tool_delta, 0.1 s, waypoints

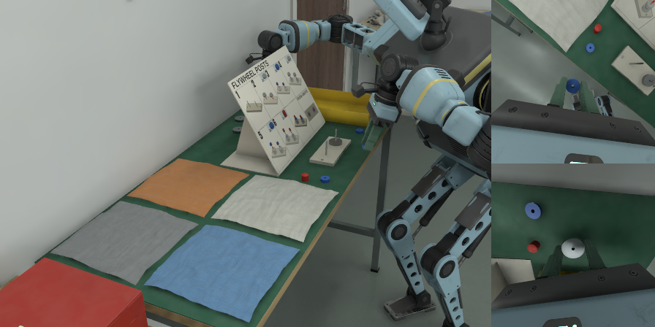R 72 682 1884, 1 100 -1, 17 0 99, 41. L 296 587 1230, -30 95 1, 3 0 100, 25. Base. Camera 721, -2 46 89, 100 4 0

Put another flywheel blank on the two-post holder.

R470506456500500485494 L500500500500501500495 B500500500
